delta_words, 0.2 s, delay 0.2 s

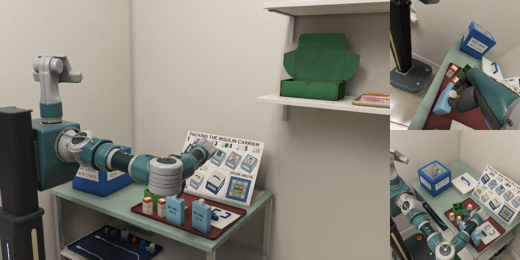R -69 549 1287, -10 99 -12, -78 0 63, 8, tips 15 29 125, 16 61 126, 7 44 73, -10 40 65, -21 39 59. Base. Camera 677, 0 22 98, 100 -2 0

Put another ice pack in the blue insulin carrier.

R left 1 up 20 away 1 close 8t502520493i503479492m500500496r500500496l501500496 B500500500
